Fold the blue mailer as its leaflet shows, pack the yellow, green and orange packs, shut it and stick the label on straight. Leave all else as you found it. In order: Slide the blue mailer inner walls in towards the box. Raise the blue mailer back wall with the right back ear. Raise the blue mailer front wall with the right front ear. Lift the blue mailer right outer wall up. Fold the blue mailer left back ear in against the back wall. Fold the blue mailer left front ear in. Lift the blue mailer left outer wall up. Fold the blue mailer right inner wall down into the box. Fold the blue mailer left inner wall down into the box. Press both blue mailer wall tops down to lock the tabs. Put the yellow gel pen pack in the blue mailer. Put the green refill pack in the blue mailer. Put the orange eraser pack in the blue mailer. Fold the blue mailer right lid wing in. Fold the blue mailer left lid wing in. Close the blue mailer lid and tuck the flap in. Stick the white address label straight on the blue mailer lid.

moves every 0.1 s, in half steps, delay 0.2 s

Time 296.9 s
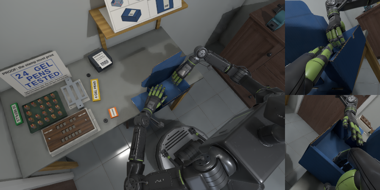C566 R578725377492599492428488432037t515529623i521582626m504580625r487578622l472578609e664698375 L541731341531585542469550420030t557397574i527356597m505347602r482355597l460376585e509696229

Rm500498500l500498500 Lt496499501l499501501
Ri500495500m500498500r500499500 Lt496499500
Rt500502499i500494499m500497499l500498500
Rt500503499i500494499r500499500 Lt498500500
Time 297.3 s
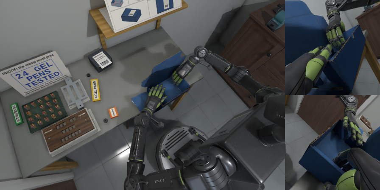C566 R578725377491599492428488432034t515531623i521580626m504579625r487577622l472576609e664698375 L541731341531585542469550420029t554396574i527356597m505347602r482355597l460378586e509696229

Rt500504499i500493499m500497500r500499500
Rt500505499r500498500
Rt500506499i500494500m500498500l500499500
R502498501499500502500t501507498i500493499m500497499r500498500
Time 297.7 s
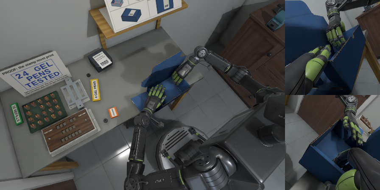C566 R578725377492599492428488432030t516532623i521577625m504576625r488576622l473575609e664698375 L541731341531586541469550419029t551395574i527356597m505347602r482355597l460377585e509696229

Rt501508498i500492499m500496499r500498500l500498500
R503498499t501509497
R503498499t501509497i499493499m500497500r500498500l500498500 Ll500501501
R503498499499498502500t501509497r500498500
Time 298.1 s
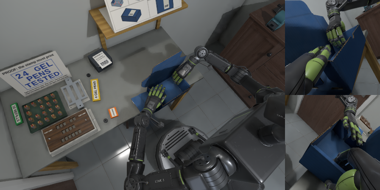C566 R578725377491599492428488432024t516535623i521574625m504573624r488573622l473573609e665699375 L541731341531586541469550419029t551395574i527356597m505347602r482355597l460377585e509696229

Rt501512497i500492499m500497500r500498499
R502498501497500501500t501512496i500491498m500497499r500497499
Rt501514495i500489498m500496499l500499500 Ll499501501
R503498499499500502500t501515495i500488498m500495499l500498500
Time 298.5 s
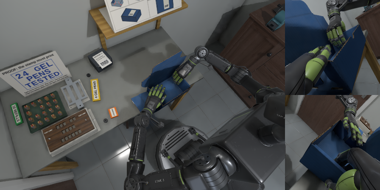C566 R578725378490599491429487431022t516536622i521574625m504572625r488571621l473572609e665699375 L541731341531586541469550419029t551395574i527356597m505347602r482355597l460377585e509696229

Rt501516494m500495499
R503496499499500502500i499488498m500495499r500499500
Rt501517493i499487497l500499500
R502498501498500504500m500494498
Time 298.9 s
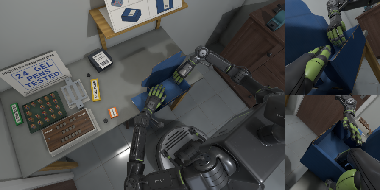C566 R578725378489599490428486432020t516537623i521573625m504571625r488569621l473571609e666699375 L541731341531586541469550419029t551395574i527356597m505347602r482355597l460377585e509696229

Rt502517494
R502498501497500501500
R502496501497500501500 Lt500500501
R502496501498500504500
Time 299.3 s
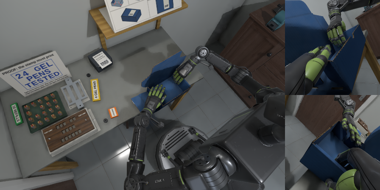C566 R579725378487599489429484432020t515537623i521573625m504571625r488569621l473570609e666699375 L541731341531586541469550419029t551395574i527356597m505347602r482355597l460377585e509696229

R504498502498500504500
R504498502498500504500
R504496502498500504500
R502496501498500504500 Ll500501502
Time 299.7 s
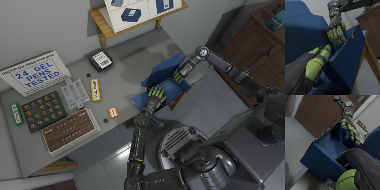C566 R579725378486598488429482432019t516538623i521573625m504571625r487569621l473570609e666700374 L541731341531586541469550419028t551395574i527356597m505347602r482355597l460377585e509696229

R502498501497500503500
R504498500496500505500
Rt501515494r500498500 Ll501502502
R504498502498500504500 Ll501503503
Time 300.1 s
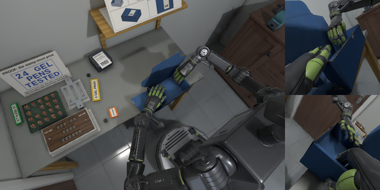C566 R579725378484598486429479432019t516538623i521573625m504571625r487569621l473570609e667700374 L541731341531585542469551420028t551395575i527356597m505347602r482355597l460376584e509696229

Rt502518493i500485497m501493498r500497499
Rt502516494i500486497r500497499 Ll499502502
Rt501514495l500499500
hold
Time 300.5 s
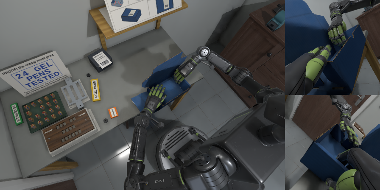C566 R579725378482597485430477433017t516539622i521572625m504570625r487568621l473570609e668700374 L541731341531585542468551420029t551395575i527356597m505347602r482355597l462377586e509696229

Rt501514494m500493498l500498500 Ll498501500
Ll498501500
R503496499 Lt500500499l498501499
R503494499 Ll498501499
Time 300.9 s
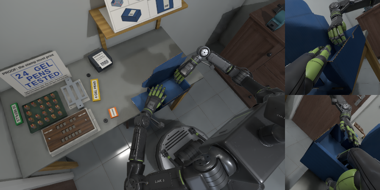C566 R579725378482597485430477433016t515539622i521571625m504570625r487568621l473568609e668700374 L541731341530585542468551420029t551395575i527356597m505347602r482355597l461378586e509696229

R503496499 Ll498501499
Ll498501498
Rt502517493i499485496m500493497r500497500 Ll498500497
Rt502519492m500492497 Ll499499497
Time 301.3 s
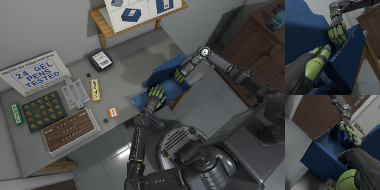C566 R579725378482597485430477433016t515540622i521571625m504569625r487568621l473568610e668700374 L541731341530585542468551420028t551395574i527356597m505347602r482355597l461378586e509696229

Lt500500501l499499497
R504498502497500503500t503522490i500484495r501496499 Ll500501501
R506498502496500505500t503523489i500483495m500492497 Ll501501502
R506498502496500505500 Lt500501501l501500502
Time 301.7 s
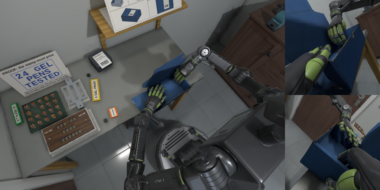C566 R579725378481597485430476433014t515540622i520570625m504568624r487567621l473568610e668700374 L541732341531586541469550419028t551395574i527356597m505347602r482355597l459377583e509696229

R504498502496500505500t503521490m500492497
R504498502496500505500 Ll501501502
R504496502498500506500 Lt500500501l501501501
R504496500498500504500 Ll501501501
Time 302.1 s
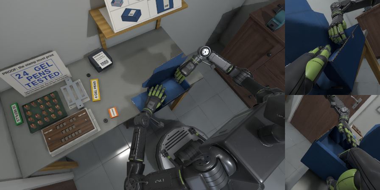C566 R580725379478596482431472433010t515543621i521568625m504567624r488566621l473568610e669701373 L541732341531586541469550419029t551395574i527356597m505347602r482355597l460377584e509696229

Rt503519491i499484495m501492497r500496499l500499500 Ll500501502
Lt499500500
R500498500 Ll500500501
hold
